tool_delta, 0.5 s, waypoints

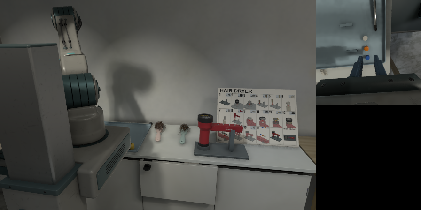R -385 496 1070, 0 100 0, -20 0 -98, 26. Base. Camera 557, -1 31 95, 100 2 0

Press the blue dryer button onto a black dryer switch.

R484501513500499500500 B500500500
